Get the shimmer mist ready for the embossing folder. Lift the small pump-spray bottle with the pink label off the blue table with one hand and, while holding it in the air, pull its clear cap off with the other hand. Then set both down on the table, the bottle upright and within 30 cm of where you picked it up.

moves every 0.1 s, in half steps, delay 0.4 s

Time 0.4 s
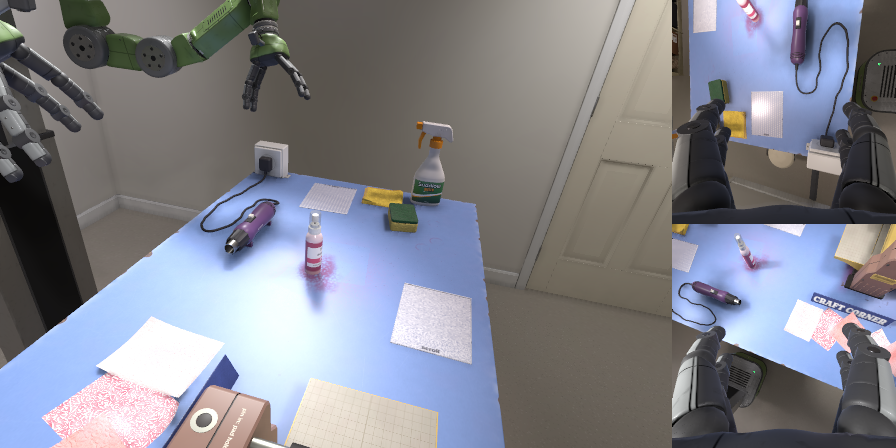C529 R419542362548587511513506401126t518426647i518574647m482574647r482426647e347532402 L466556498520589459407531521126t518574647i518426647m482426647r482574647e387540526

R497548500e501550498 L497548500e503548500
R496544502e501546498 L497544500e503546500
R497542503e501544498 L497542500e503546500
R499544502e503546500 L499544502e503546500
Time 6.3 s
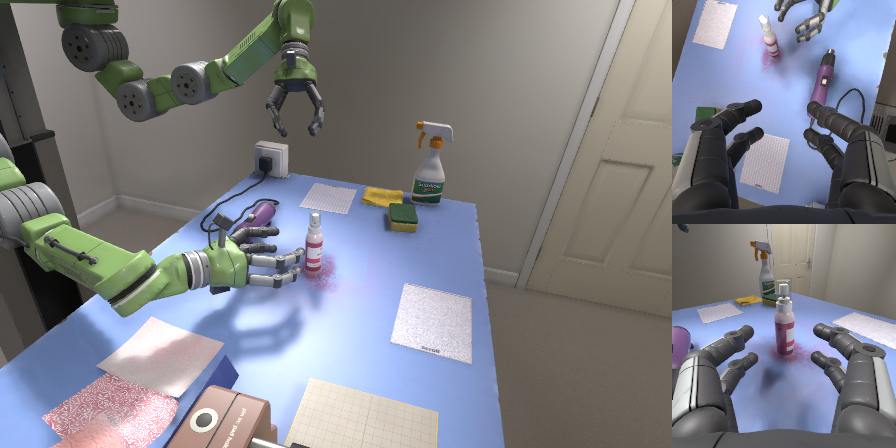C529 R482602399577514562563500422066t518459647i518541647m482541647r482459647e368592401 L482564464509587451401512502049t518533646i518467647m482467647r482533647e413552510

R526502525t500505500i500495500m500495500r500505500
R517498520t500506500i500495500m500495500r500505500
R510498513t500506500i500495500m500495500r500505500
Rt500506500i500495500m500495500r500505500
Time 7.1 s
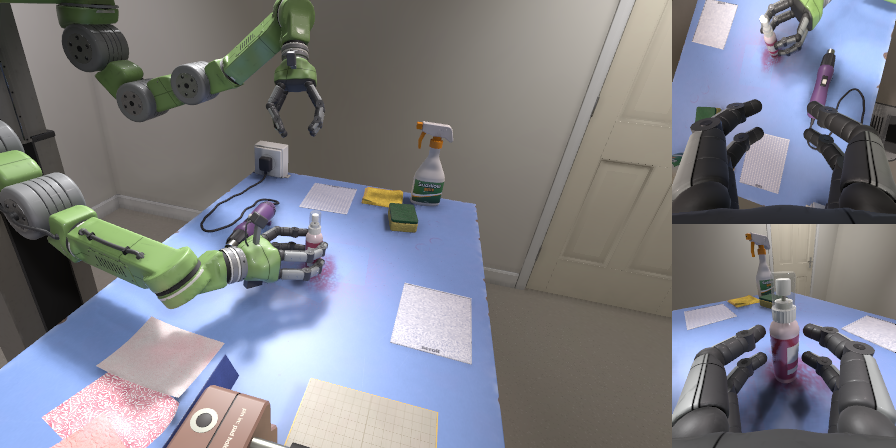C529 R494606408577514562563500422041t518472647i518529647m482529647r482471647e376588404 L482564464509587451401512502049t518533646i518467647m482467647r482533647e413552510

Rt500500499m500500499r500505500
R496492502t500514495i500481494m500481494r500517494 L497498500
R495478506498494499500t500530486i500460480m500460480r500537481 L501494496497498503500
R493462518498488499500t500541475i500446462m500446462r500550463 L503488490496496505500
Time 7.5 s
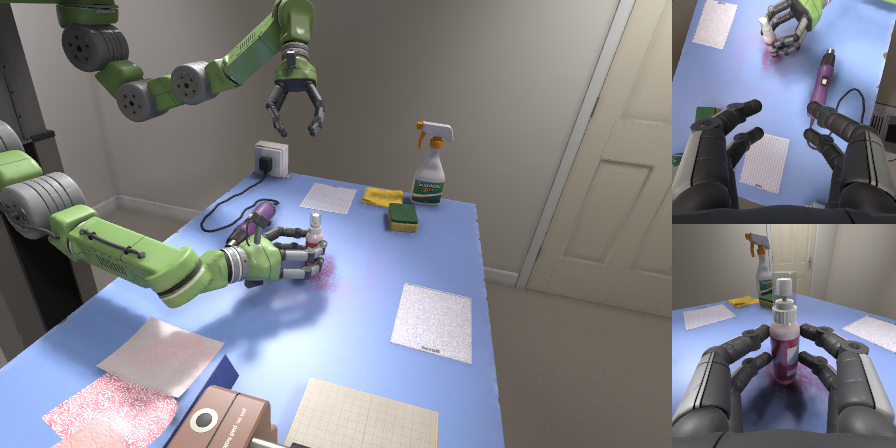C529 R494606408577513562563500422030t518479647i518525647m482524647r482477647e377588404 L482564464509587451401512502049t518533646i518467647m482467647r482533647e413552510

R488448542500482500500t500540474i500447462m500447462r500551462 L504484485493494505500
R483444567500480500500 L503486484492494506500
R479446584500480500500r500550463 L502488486492496506500
R475452594500482500500t500539475 L501490490494496508500
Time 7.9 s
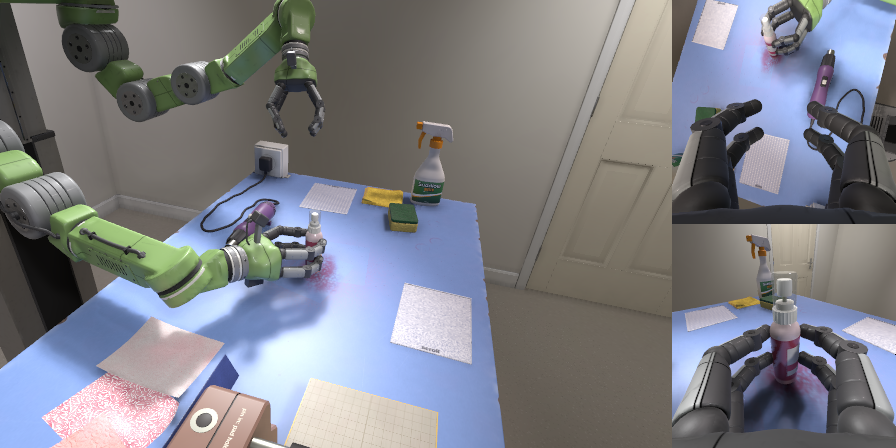C529 R494604409576513563564500423026t519481647i518523647m482522646r482480646e377587403 L482563463509586450401511501049t518533646i518467647m482467647r482533647e414551510

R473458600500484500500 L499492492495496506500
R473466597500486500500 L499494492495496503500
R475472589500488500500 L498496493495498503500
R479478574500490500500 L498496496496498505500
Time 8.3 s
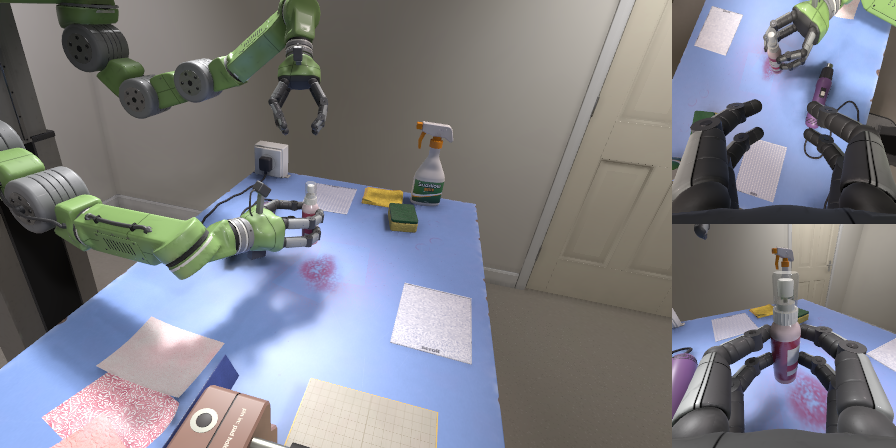C529 R492595418569513571572500431025t519482646i518522646m482522646r482481646e377586407 L484561460507585447400506498049t518533646i518467647m482467647r482533647e416549509

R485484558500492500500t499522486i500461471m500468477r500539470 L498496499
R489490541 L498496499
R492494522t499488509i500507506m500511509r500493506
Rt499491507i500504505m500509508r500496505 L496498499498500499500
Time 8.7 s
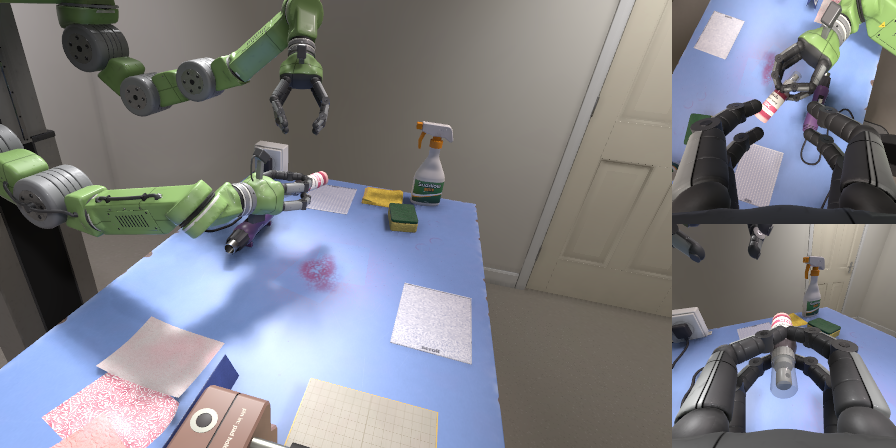C529 R486587439561514578579500438000t520497639i518508641m482511642r482486644e375589415 L484560458505583444400502495049t518533646i518467647m482467647r482533647e418549509

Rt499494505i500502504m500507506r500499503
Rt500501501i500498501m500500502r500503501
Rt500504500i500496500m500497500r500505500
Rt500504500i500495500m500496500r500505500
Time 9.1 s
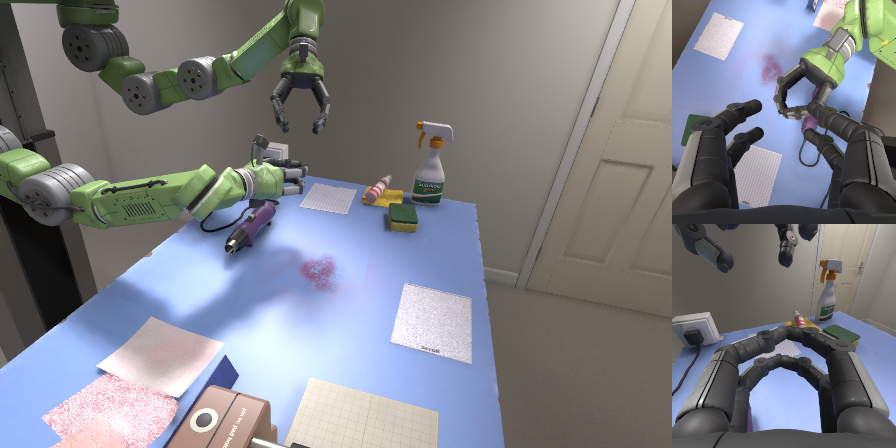C529 R484584450558514581581500442000t519497641i518507643m482502640r482492643e374590418 L484559457504582443400500494049t518533646i518467647m482467647r482533647e418548509

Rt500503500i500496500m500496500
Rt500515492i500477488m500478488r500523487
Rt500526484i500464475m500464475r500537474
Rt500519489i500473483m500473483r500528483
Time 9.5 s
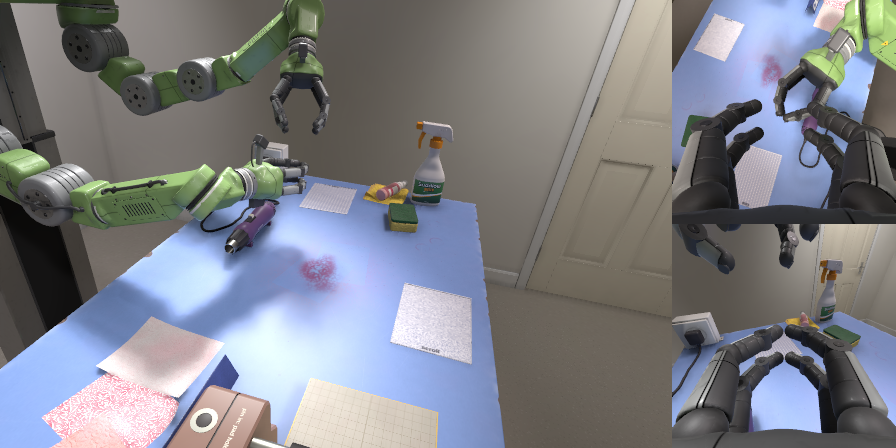C529 R484584450557514581581500442000t518493646i518508646m482508646r482492647e374590418 L484559457504582443400501494049t518533646i518467647m482467647r482533647e418549509

Rt500511494i500483491m500483491r500517491
R496498499t500506496i500488494m500488494r500512494 L499500502501500498500t500503501i500497500m500497500r500503500
R491496492497502503500t500493499i500503498m500503498r500497498 L505500507504504493500
R486492483495508509500t500473501i500525501m500525501r500475501 L512502513509508486500
R479490472493512515500t500464501i500537501m500537501r500463501 L520502520512512479500t500501500
R473488464492514519500r500467501 L523504522516514475500
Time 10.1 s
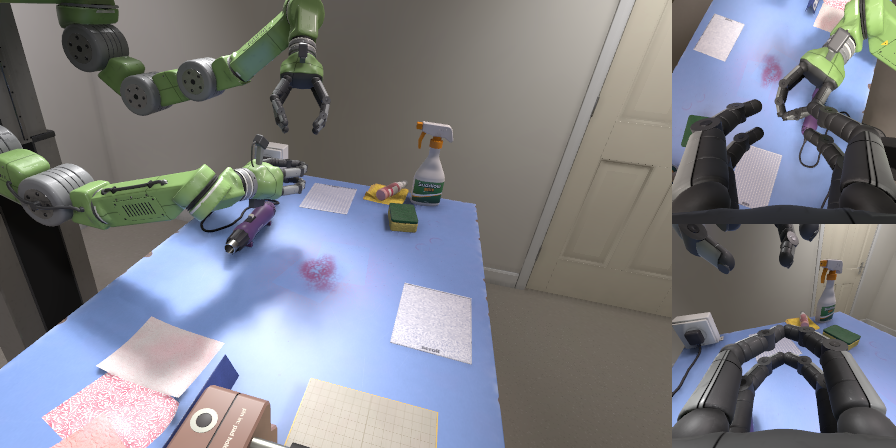C529 R484584450557514581581500442000t518495646i518506646m482505646r482495646e374590418 L484559457504582443400501494049t518533646i518467647m482467647r482533647e418549509

R470488459492514519500 L526506525519516471500
R469488453490516518500t500496500m500507500r500493500 L526508525522516471500
R469488450489516519500i500502500m500502500r500499500 L529510525522518471500
R469488447490516521500t500501500 L529510525522518474500
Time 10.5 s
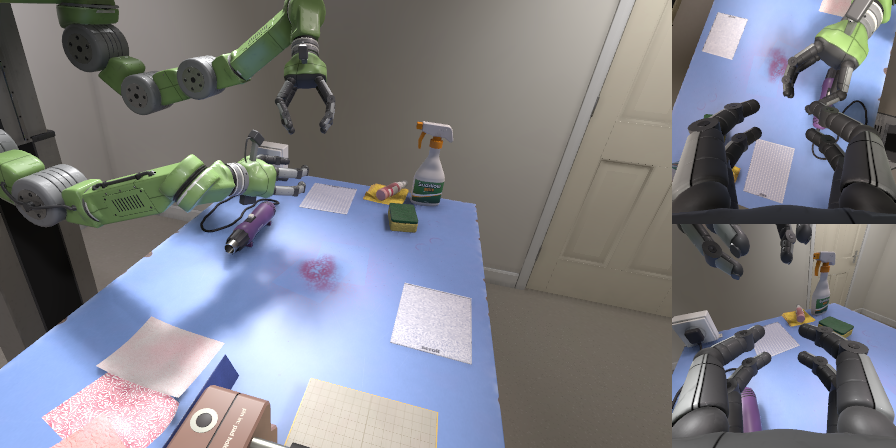C529 R481584446560520577578503438037t518471647i518524647m482524647r482476647e371590418 L487560459508584447400510500055t518536647i518465647m482465647r482535647e418548509

R468488444492518519500m500499500 L531510526523518475500
R467488440490518518500 L528512526525518474500
R465486436490518518500t500501500i500499500r500501500 L528512526525518474500
R466486435492518519500m500499500 L528512526525518477500
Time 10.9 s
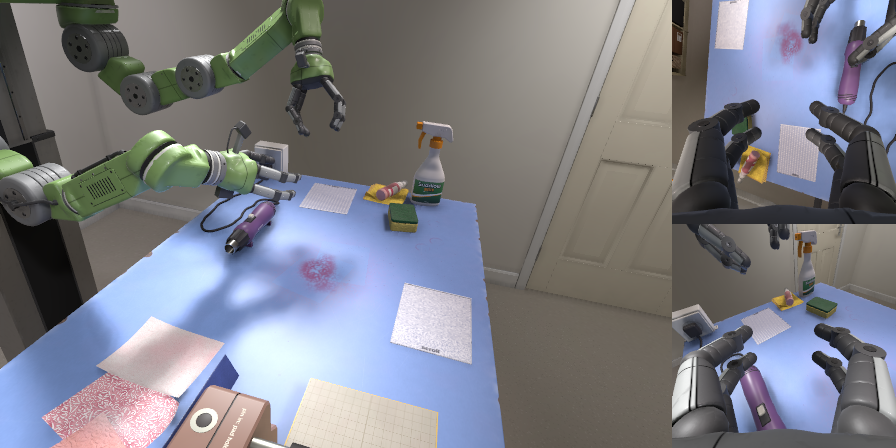C529 R475581435565535567569510428068t518457647i518542647m482542647r482458647e366589417 L495562466521589459406530517055t518536647i518465647m482465647r482536647e418547508

R466484432493520518500e496484483 L529514525527518478500
R464486428491520516500e497486479 L529516525528518479500
R462486424490520518500 L529516525530518480500
R462484421489520517500 L529514525530518480500
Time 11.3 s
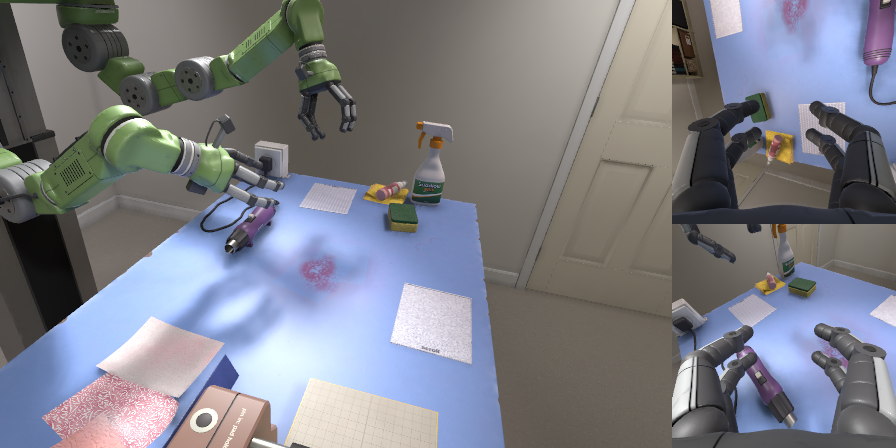C529 R468579422568548555557513419067t518459647i518542647m482542647r482458647e363586414 L502565471533590471416542535055t518536647i518465647m482465647r482536647e417548507

R460486417490520515500 L528518526528516482500
R462484415493522515500 L528518526530516483500
R461482410491522516500 L529520527531518485500
R460484408490522515500 L531520526531518485500
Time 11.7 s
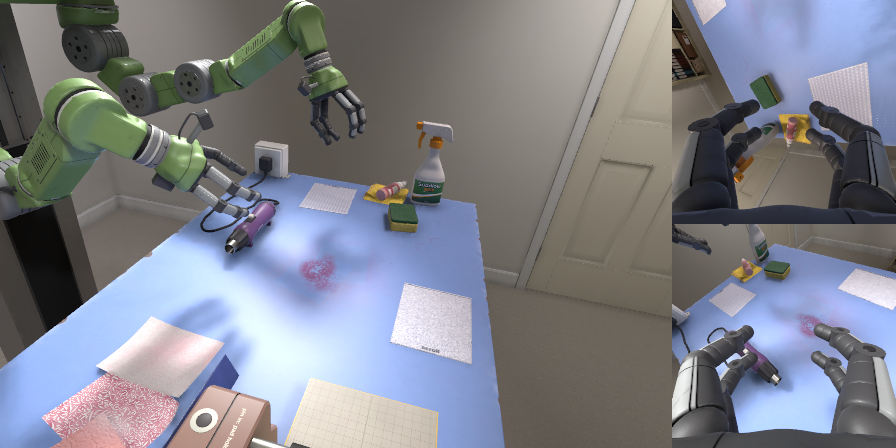C529 R461577405569559542542514411067t518459647i518541647m482541647r482458647e361583410 L509569477542589485429544555055t518536647i518465647m482465647r482536647e417550506

R459484405490522512500 L531522526533516486500
R459484403490522512500e499486483 L528522526533516486500e498508493
R459482400491522514500 L526522525532514487500
R459482400491522514500 L526524525532514490500
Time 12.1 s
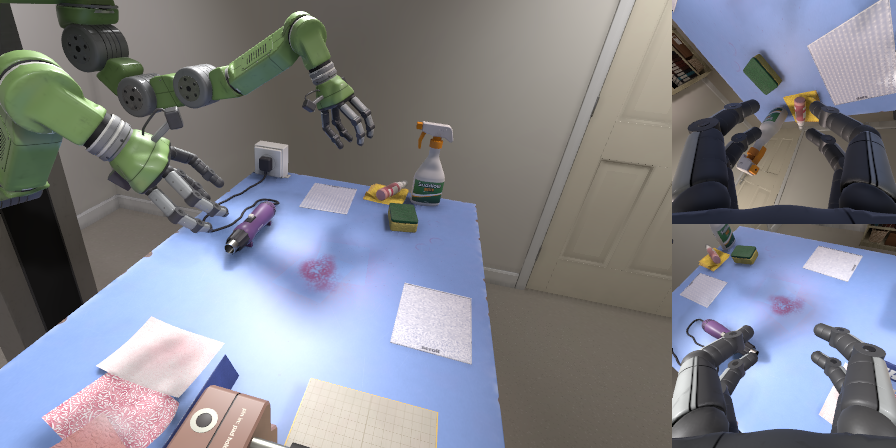C529 R453574386567569528527512404067t518459647i518541647m482541647r482459647e360577405 L516573482551586497442537572055t518536647i518465647m482465647r482536647e417552505

R461482401491522511500 L527522523532514490500
R462484405489520509500 L526520522531512492500
R464486415491518508500 L520520520526510494500
R468486429492516506500e502482470 L517516517522508495500
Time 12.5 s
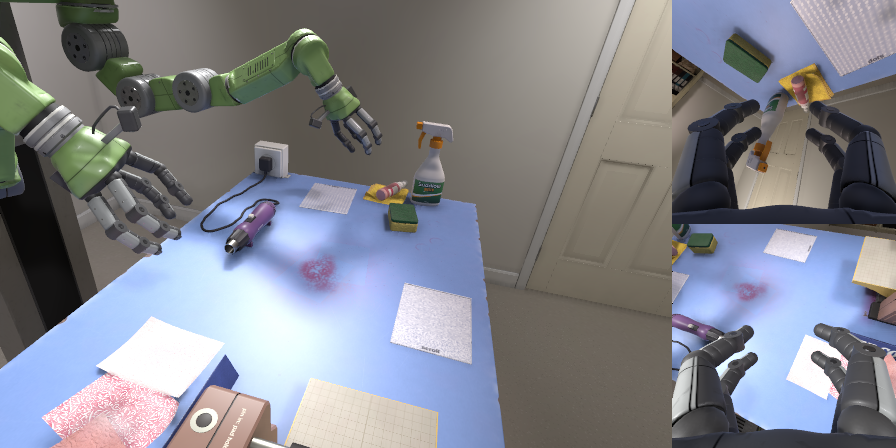C529 R446572368564575514512508401067t518459647i518541647m482541647r482459647e359572399 L522577487558581509452525584055t518536647i518465647m482465647r482536647e417555504

R477490447493512505500e505488475 L511512515517506496500
R484492463495508503500e504492483 L508506512513504498500
R491494482e502496491 L504504508
R496496499500502500500e504498495
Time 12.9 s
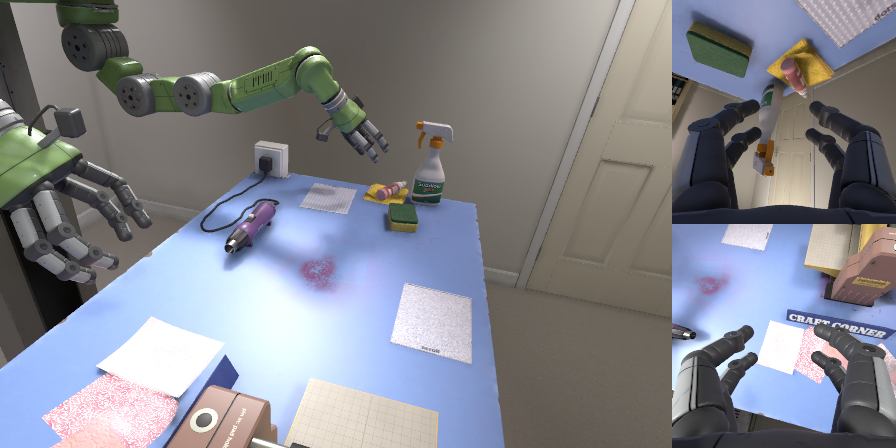C529 R437569345559581500496503400066t518459647i518541647m482541647r482459647e358565391 L528582492564574522462506592055t518536647i518465647m482465647r482536647e417557503

Re504500498
hold
hold
hold
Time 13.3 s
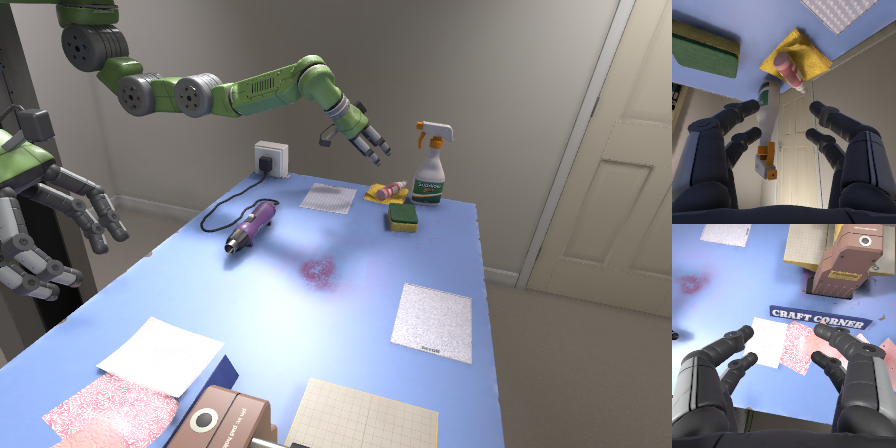C529 R434568338558582495492500400066t518459647i518541647m482541647r482459647e358563387 L531584493566571525464500593055t518536647i518465647m482465647r482536647e418557502

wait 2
R499500504 L497500503
R499510504e504514498 L497512503e503510500
R499526504e504532498 L497528503e501528498
R499542502e504546498 L497544503e501544498
R499548502e503550500 L499550502e501546498
R499548502e502550501 L497550503e500546500
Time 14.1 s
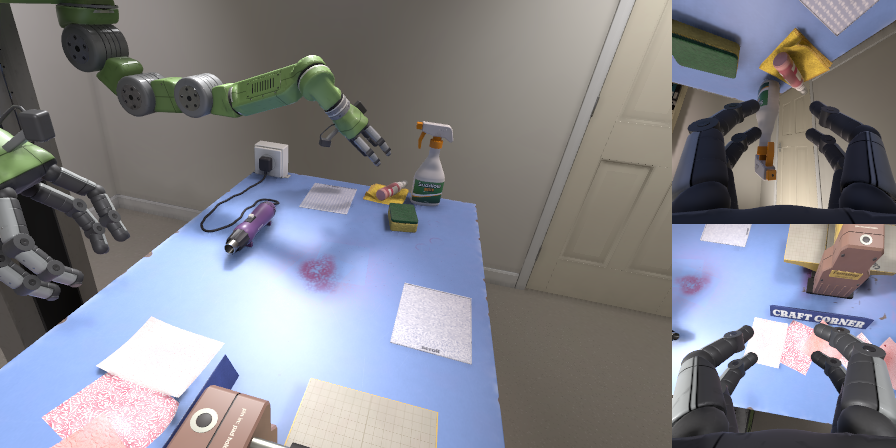C529 R434568338557582495491500400066t518459647i518541647m482541647r482459647e358563388 L530584494566571525464500593055t518536647i518465647m482465647r482536647e418557502

R497542503e503544500 L496542502e501542498
R497526503e504532498 L497526503e503530500
hold
hold
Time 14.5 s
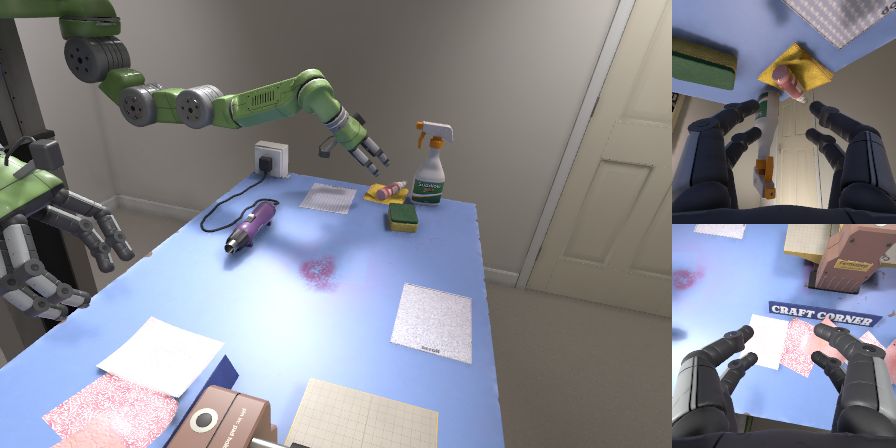C529 R435576338557582495491500400066t518459647i518541647m482541647r482459647e358572387 L531592494566571525464500593055t518536647i518465647m482465647r482536647e418566502

hold
hold
hold
L511500509501498498500
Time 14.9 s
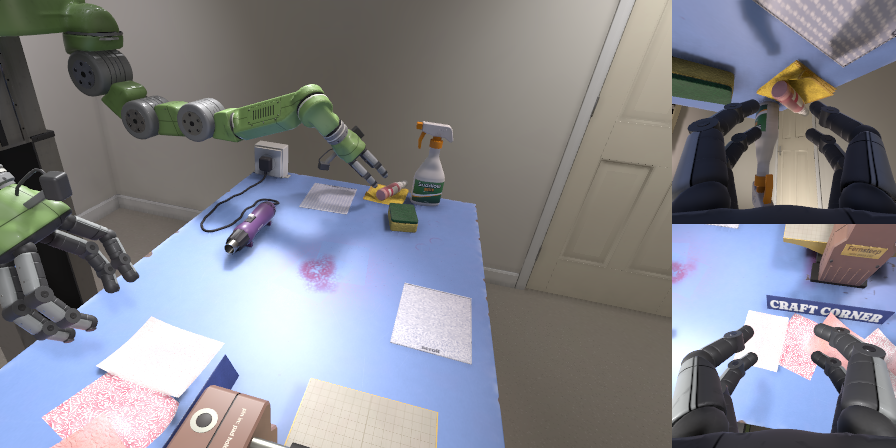C529 R435583338558582495491500400066t518459647i518541647m482541647r482459647e358579387 L530599493566571525464500593055t518536647i518465647m482465647r482536647e418572502

L527502515502496494500
L539508522502494491500
L546516526503492490500
L541526526506490487500
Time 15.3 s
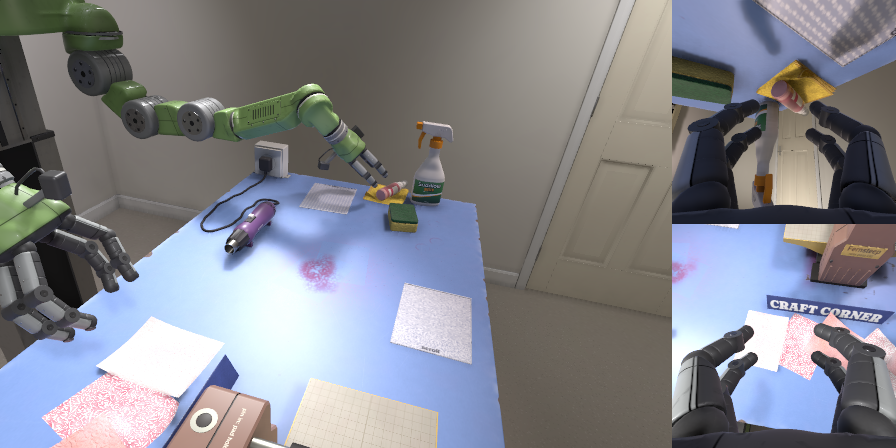C529 R434583338557582495491500400066t518459647i518541647m482541647r482459647e358578387 L530599494566571525464500593055t518536647i518465647m482465647r482536647e418572502

L532532521507490485500
L518536515506490487500
L505528510503492487500e512464492
L495524506502496491500e504498495
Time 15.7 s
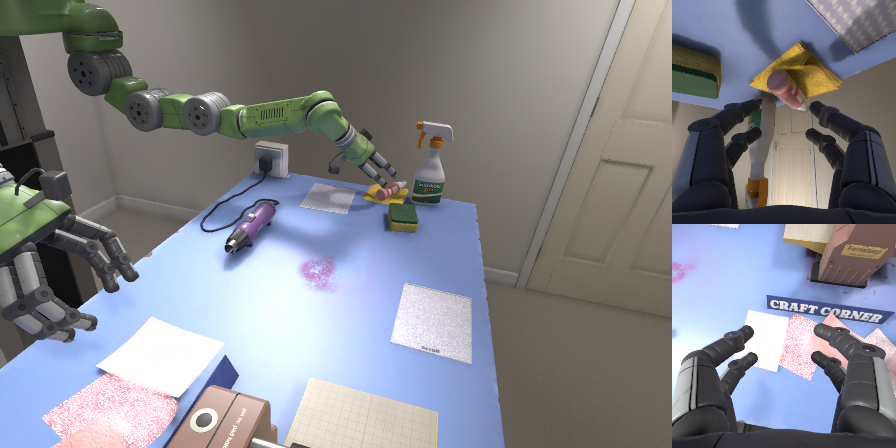C529 R435583338557582495491500400066t518459647i518541647m482541647r482459647e358578387 L538601497568567530460500592055t518536647i518465647m482465647r482536647e423567503

L492516504502498494500e494532498
L492508504500498497500e494536500
Le496516502
hold
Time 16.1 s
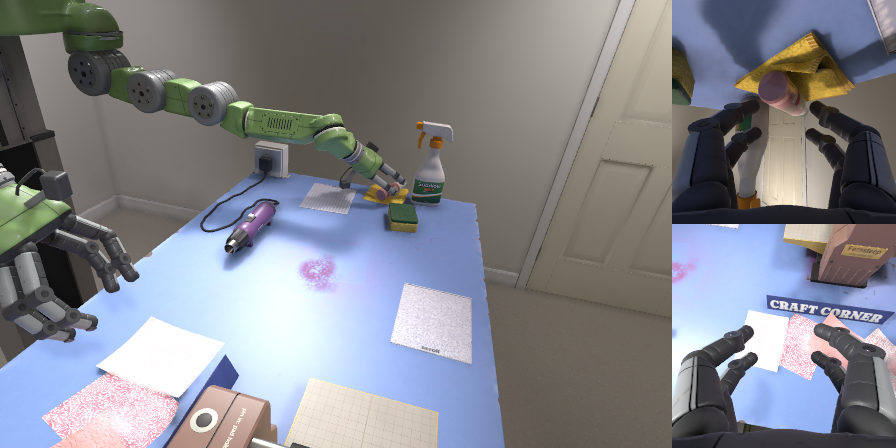C529 R435583338557582495491500400066t518459647i518541647m482541647r482459647e358578387 L544607501571559538453500588055t518536647i518465647m482465647r482536647e426561501

hold
hold
Lt500489500i500507500
Lt500493502i500504502
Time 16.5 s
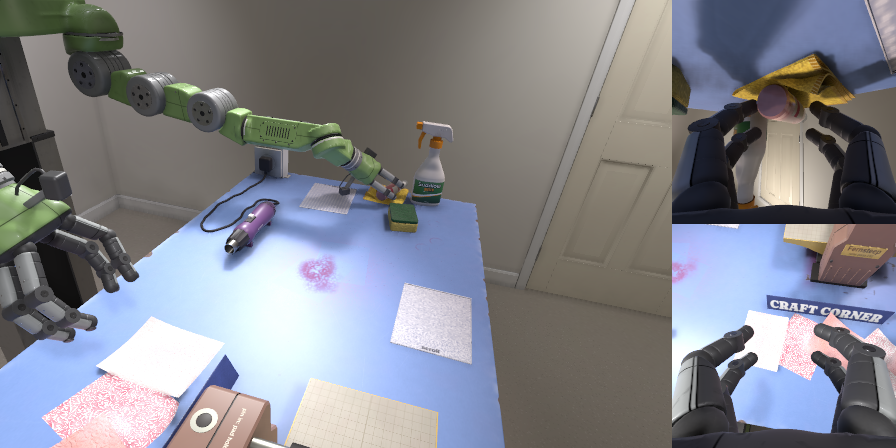C529 R435583338557582495491500400066t518459647i518541647m482541647r482459647e358579387 L544610501572558539452500588055t518536647i518465647m482465647r482536647e425565501

Lt500493502i500504502
Lt500492501i500504502
Lt500490500i500506501
Lt500489499i500507500
Lt500488498i500508499
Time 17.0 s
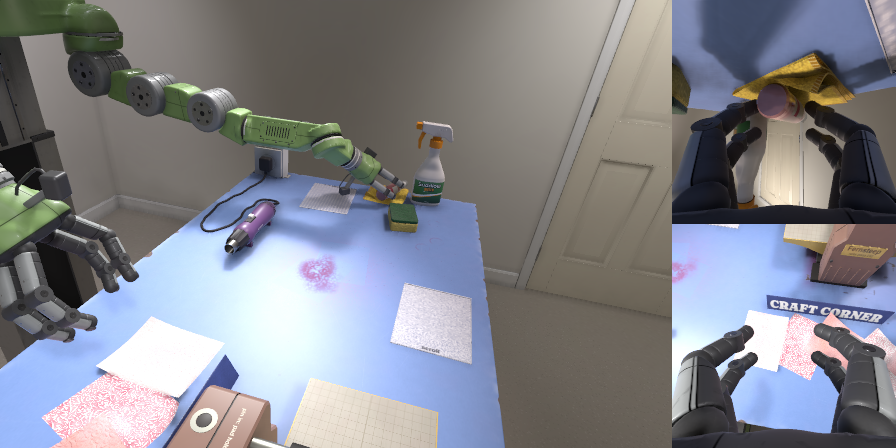C529 R434583338557582495491500400066t518459647i518541647m482541647r482459647e358578387 L544610501572558539452500588044t518529648i518468647m482465647r482536647e425565501

Lt500487497i500510498
Lt500485495i500510498
Lt500483494
Lt500483493
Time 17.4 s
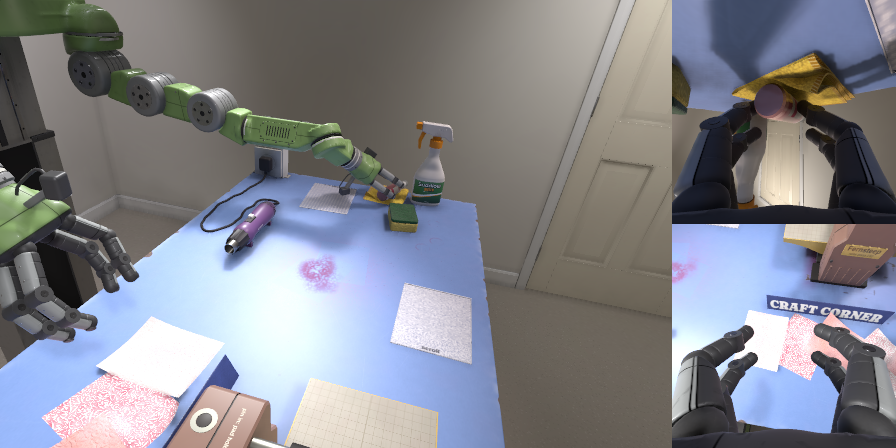C529 R435583338557582495491500400066t518459647i518541647m482541647r482459647e358578387 L544610501572558539452500588033t518521649i518471650m482465647r482536647e425565501

Lt500483492
Lt500483492
hold
L493494502
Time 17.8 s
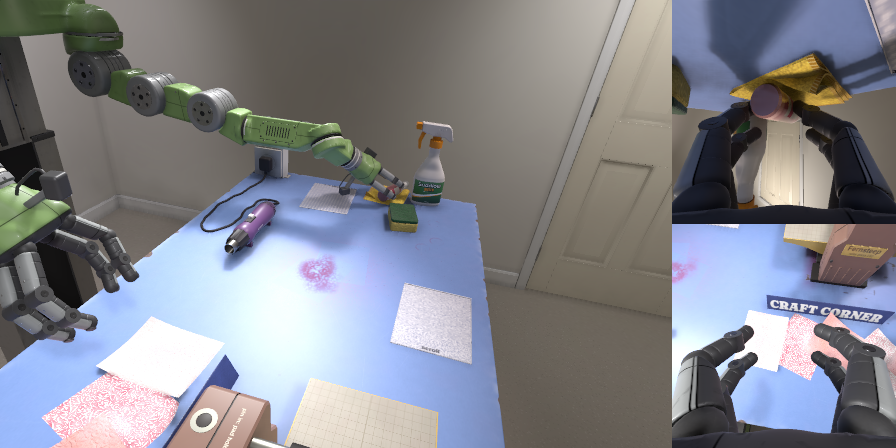C529 R435583338557582495491500400066t518459647i518541647m482541647r482459647e358578387 L544610501572558539452500588030t518515648i518468650m482465647r482536647e425565501

L495488503
L496476502
L492466501e500510497
L483456496e493542496
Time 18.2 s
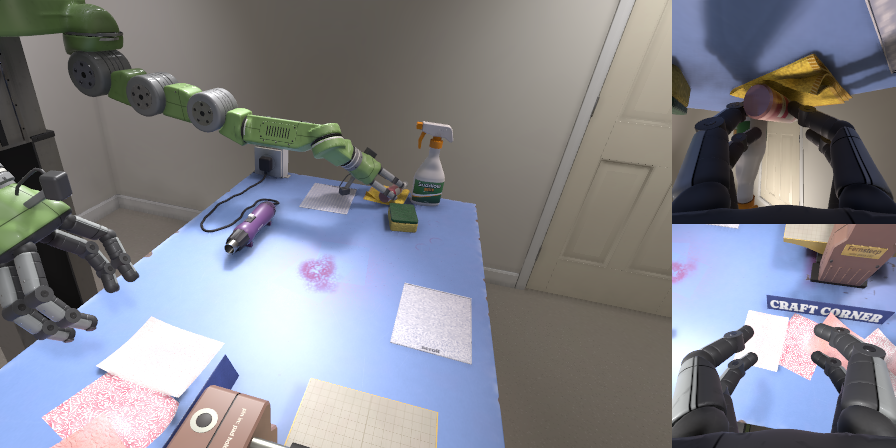C529 R435583338557582495491500400066t518459647i518541647m482541647r482459647e358578387 L544610501572558539452500588030t518510646i518463650m482465647r482536647e425565501

L474452491e485550493
L466450482501500498500e485540487
L458454475
L455464473
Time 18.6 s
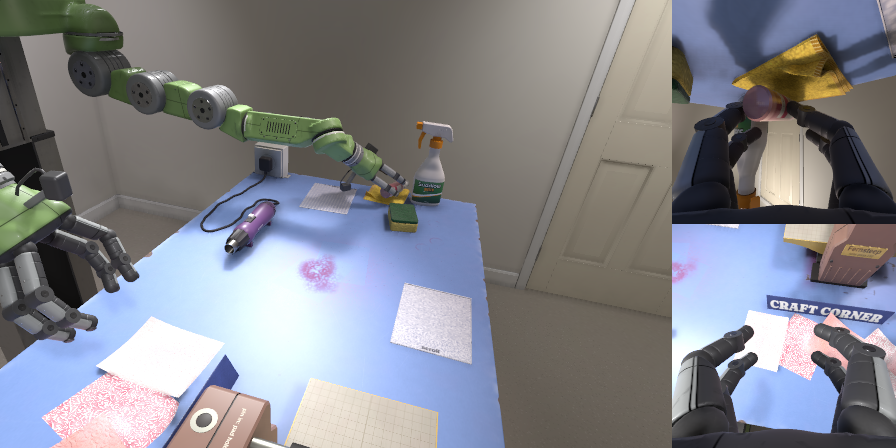C529 R435583338557582495491500400066t518459647i518541647m482541647r482459647e358578387 L544607500572558539452500588030t518509646i518463650m482465647r482536647e425565501

L458470472
L461478475
L467484477
L476492485
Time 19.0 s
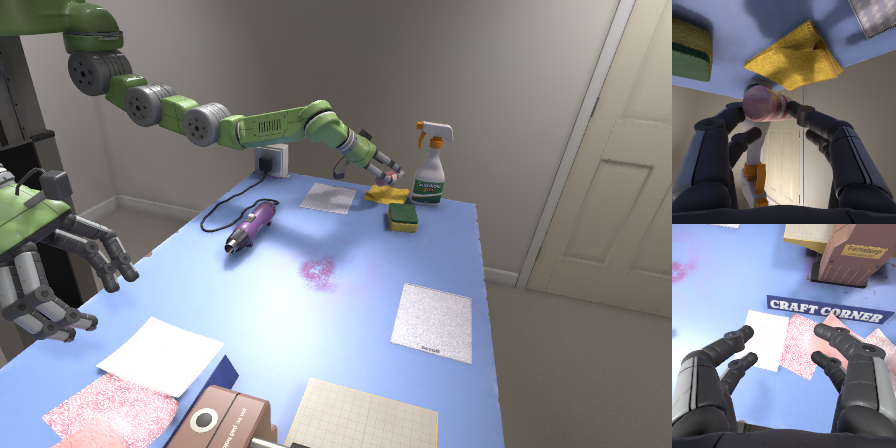C529 R435583338557582495491500400066t518459647i518541647m482541647r482459647e358578387 L538596496572557539452500588030t518509646i518463650m482465647r482536647e421575499

hold
L496498502
hold
hold
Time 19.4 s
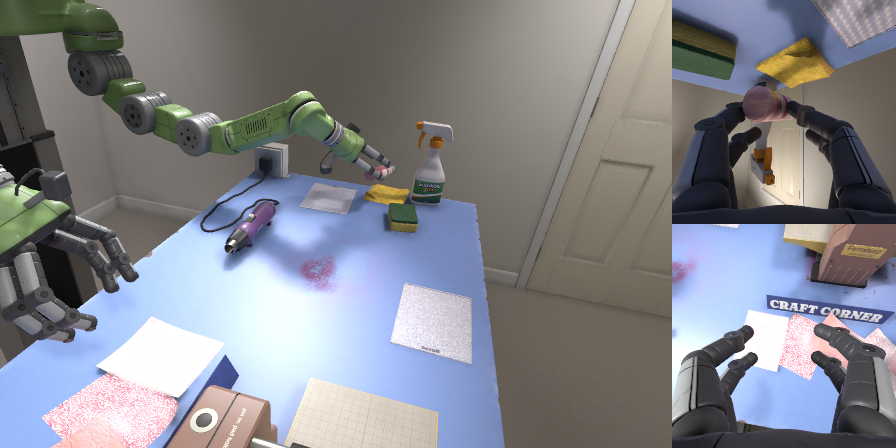C529 R434583338557582495491500400066t518459647i518541647m482541647r482459647e358578387 L530592490572557539452500588029t518509646i518463650m482465647r482536647e418580496

hold
L489492491500502500500
L480486478499504502500
L468478460499508502500
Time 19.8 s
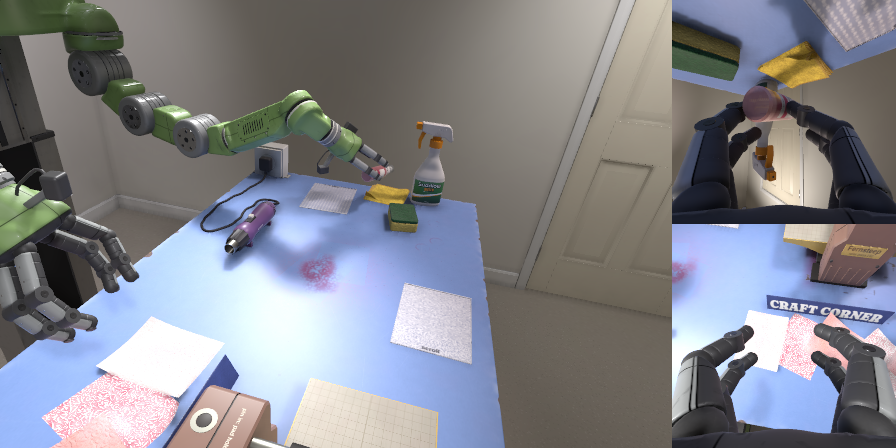C529 R435583338557582495491500400066t518459647i518541647m482541647r482459647e358578387 L529591489572557539452500588029t518509646i518463650m482465647r482536647e417581495

L459474447500510500500
L446474431500512500500
L439474420499512502500
L436476415499512502500
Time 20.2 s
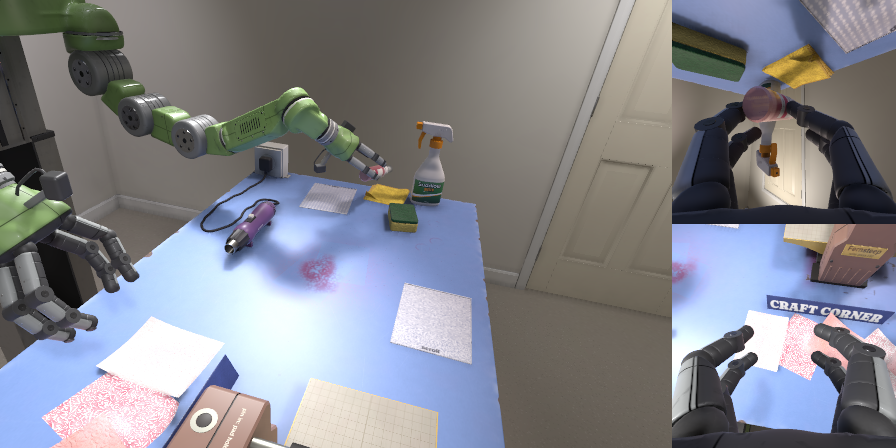C529 R435583338557582495491500400066t518459647i518541647m482541647r482459647e358578387 L527589486572558538454500589029t518509646i518463650m482465647r482536647e416581494

L435478413499512502500
L433482415499512502500
L433484415502512501500
L433486415500512500500
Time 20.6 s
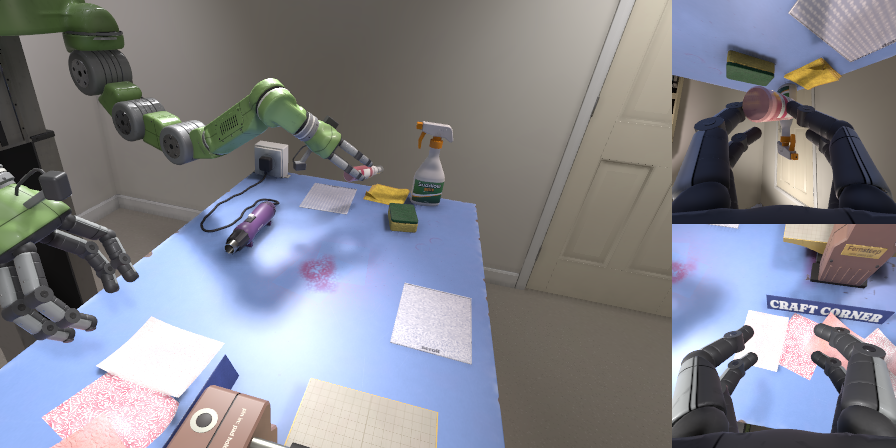C529 R434583338557582495491500400066t518459647i518541647m482541647r482459647e358578387 L516584470575558531462500593029t518509646i518463650m482465647r482536647e411583488

L433490415499512502500
L433494415499512502500
L432496413500512500500
L432500413500512500500
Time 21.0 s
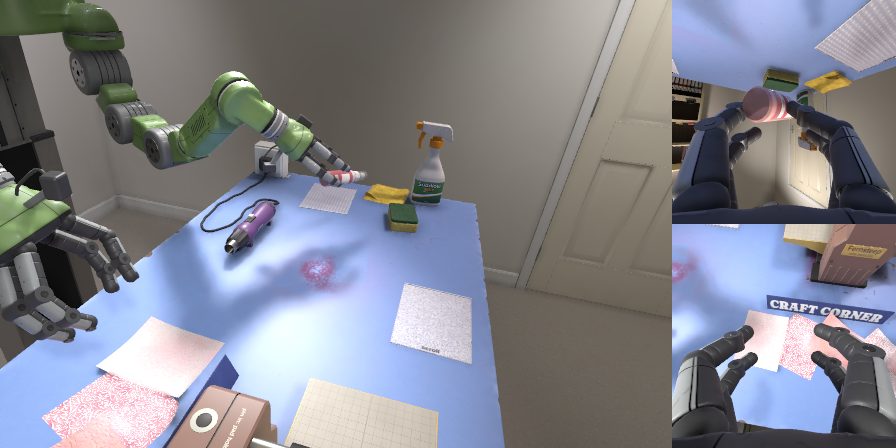C529 R435583338557582495491500400066t518459647i518541647m482541647r482459647e358578387 L502581451577559524471500596029t518509646i518463650m482465647r482536647e404584480

L432504413500512500500
L435510416500512500500
L435514416499514502500
L435518416497516500500
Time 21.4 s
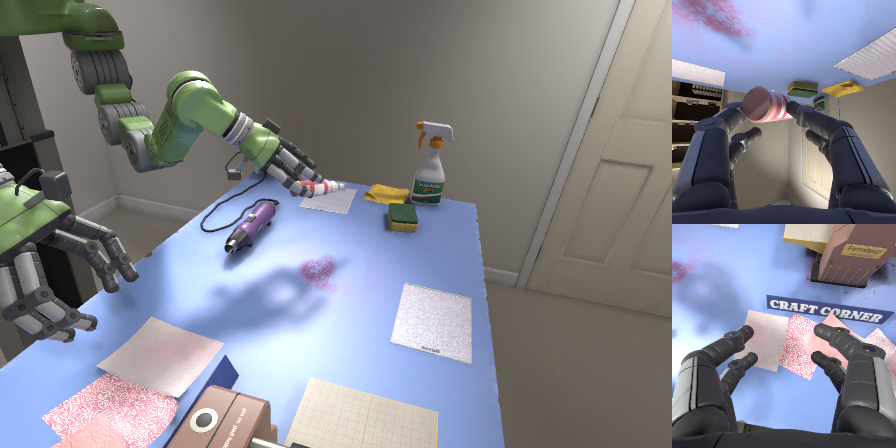C529 R435583338557582495491500400066t518459647i518541647m482541647r482459647e358578387 L488580432579559517479500598029t518509646i518463650m482465647r482536647e396584472

L436526417498518499500
L438536421500518497500
L443546425498520499500
L451556435498522499500
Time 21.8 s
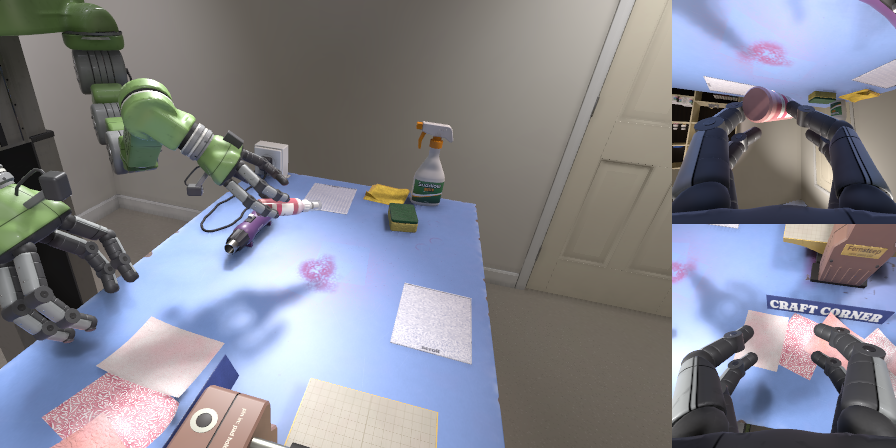C529 R434583338557582495491500400066t518459647i518541647m482541647r482459647e358578387 L476582416580559511487500599029t518509646i518463650m482465647r482536647e388583465

L459564447500522497500
L471564463500518497500
L482562477498514499500
L489552488
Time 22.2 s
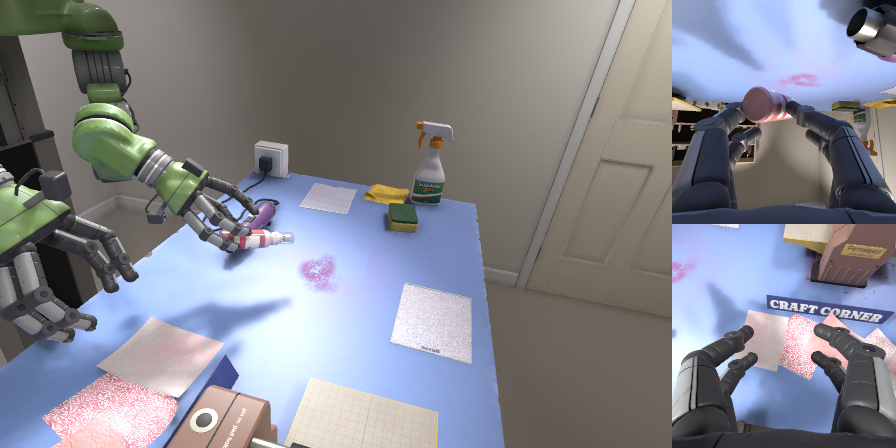C529 R434583338557582495491500400066t518459647i518541647m482541647r482459647e358578387 L463591396581559498502500600029t518509646i518463650m482465647r482536647e380585460

L493544496500504500500
L497528500
L499518502
hold
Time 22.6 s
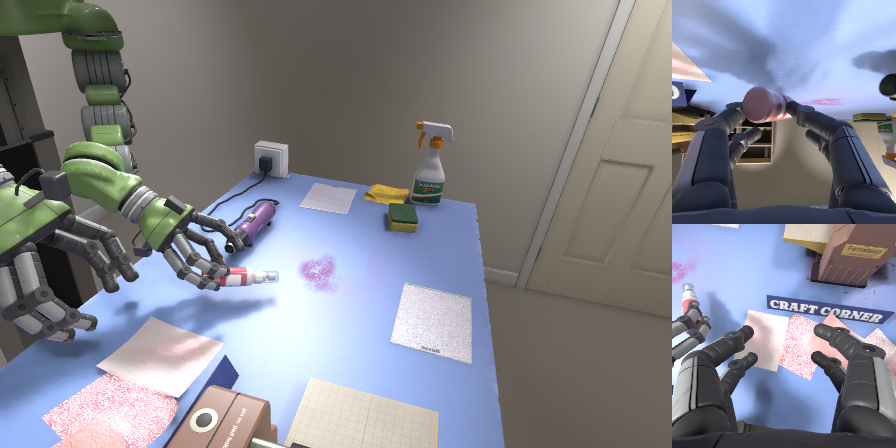C529 R434583338557582495491500400066t518459647i518541647m482541647r482459647e358578387 L458603388581557490512500599029t518509646i518463650m482465647r482536647e376592461

hold
hold
hold
hold
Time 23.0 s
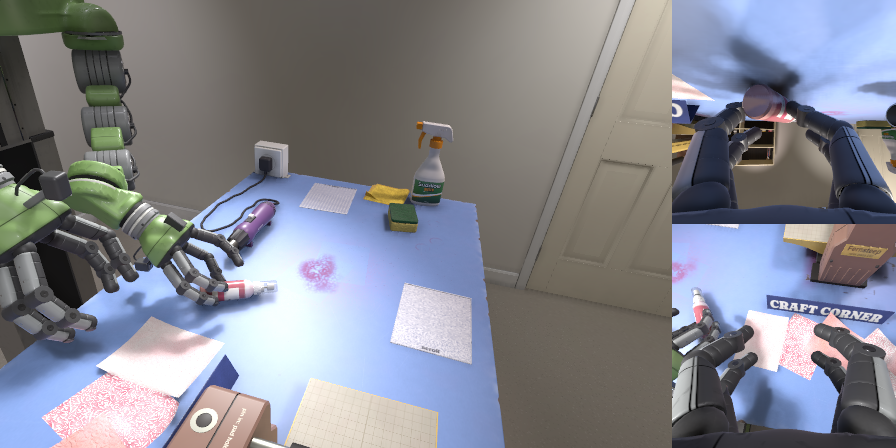C529 R434583338557582495491500400066t518459647i518541647m482541647r482459647e358578387 L457610387581557488514500599029t518508645i518463650m482465647r482536647e375595462

L499498504
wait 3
Lt500507499i500490500
Lt500505498
Lt500505498i500490500
Lt500509501i500493499
Lt500513502i500496498
Lt500514503i500496498
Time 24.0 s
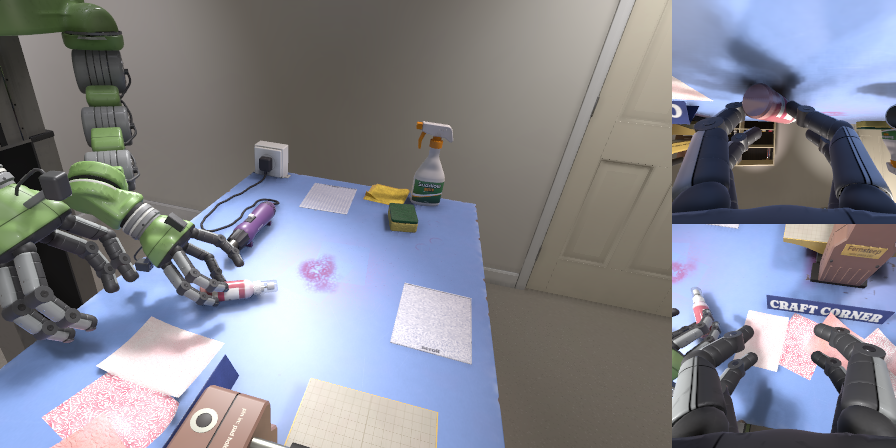C529 R434583338557582495491500400066t518459647i518541647m482541647r482459647e358578387 L457611387581557488514500599031t518509645i518462650m482465647r482536647e375596463

Lt500513502i500496498
Lt500509501i500498498
Lt500506500
Li500501499
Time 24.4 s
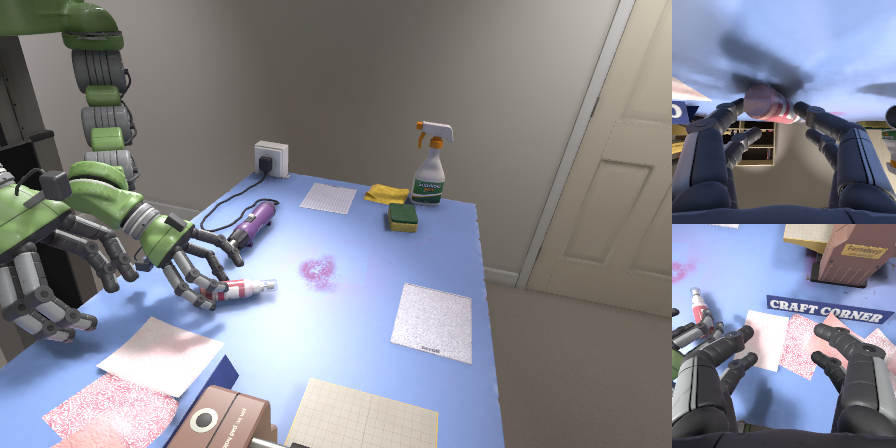C529 R435583338557582495491500400066t518459647i518541647m482541647r482459647e358578387 L457611387581557488514500599052t518520645i518451650m482465647r482536647e375596463

Li500502499
hold
L500494503
L499482504
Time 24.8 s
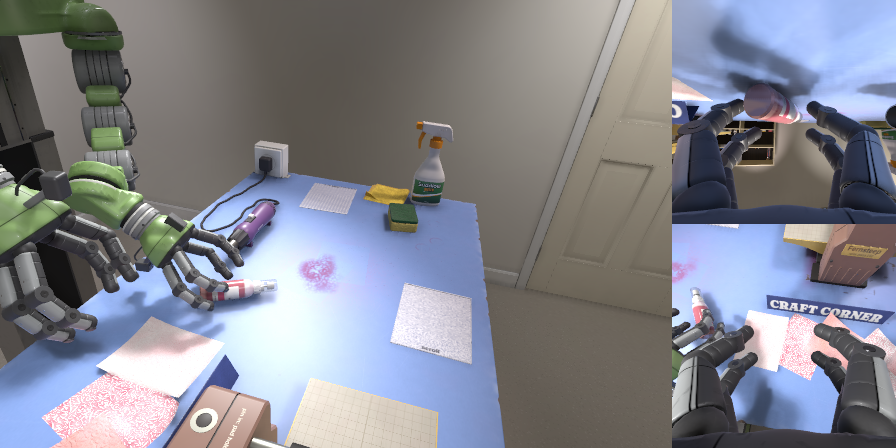C529 R434583338557582495491500400066t518459647i518541647m482541647r482459647e358578387 L457611387581557488514500599067t518533647i518449648m482465647r482536647e375596463

L499464507499500502500
R497498503498498506500 L502448513490498505500
R499496504497496510500 L507436519483494511500
R504496508496494517500 L510432529479492516500
R507496514495492522500 L513430537475492521500
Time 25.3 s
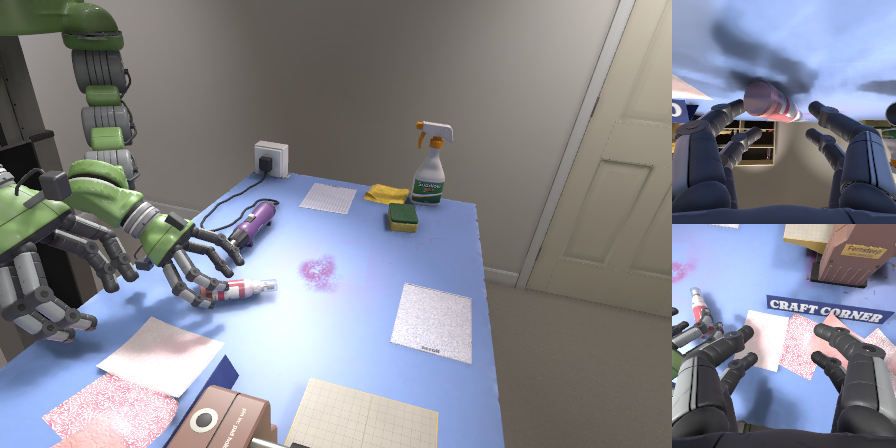C529 R434583338557582495491500400066t518459647i518541647m482541647r482459647e358578387 L457610387581557488514500599067t518535646i518451646m482465647r482536647e375595462

R515498529493490523500 L515434544473490522500
R522498542496490523500 L520436551473488522500
R529500556496490523500 L520440554475488521500
R535504564496490523500 L522442558476490522500
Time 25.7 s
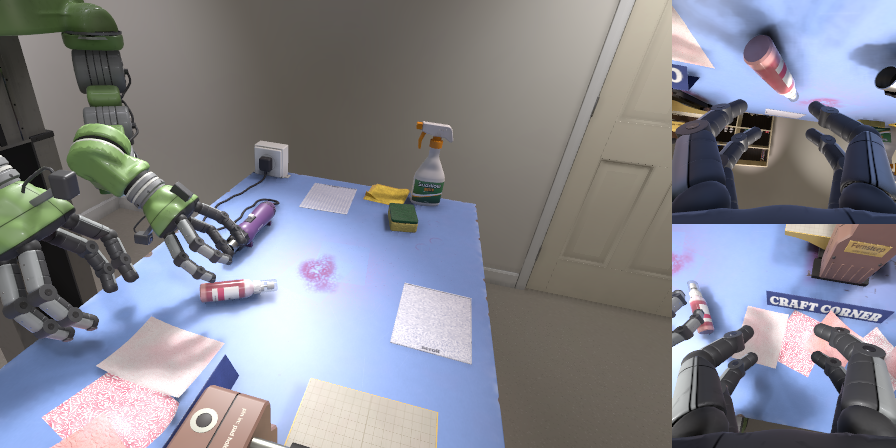C529 R435583338552585495494498400066t518459647i518541647m482541647r482459647e361575387 L458598391577562485511511599067t518535646i518451646m482465647r482536647e378592463

R540508573496490523500 L522448561477488525500
R543510579496490523500 L524452562477488525500
R545516586498490524500 L522458563479486524500
R547520587499490523500 L522460563479486524500
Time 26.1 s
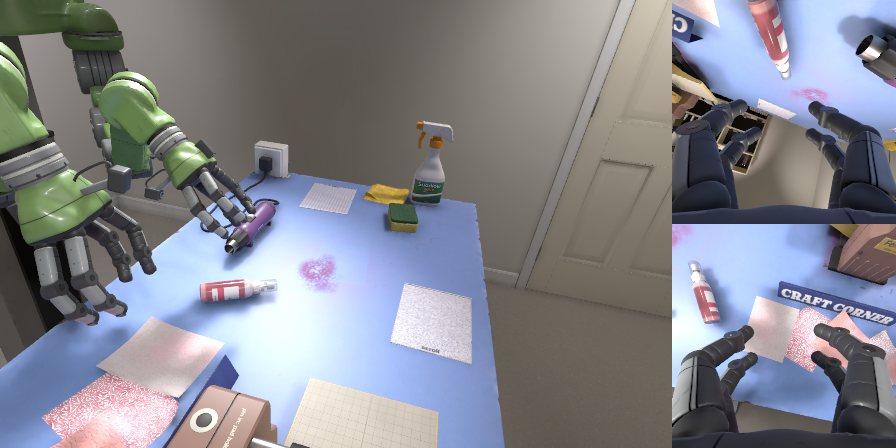C529 R439583346537593496502495400066t518459647i518541647m482541647r482459647e367568391 L462585400568569478500531595067t518535646i518451646m482465647r482536647e385587466

R547524587499488523500 L522464561478486526500
R545528583499488523500e557480535 L521470559480486527500e527480520
R540530576499490523500e555482531 L519474555482486527500e527484518
R535532567500490521500 L517478551484486525500
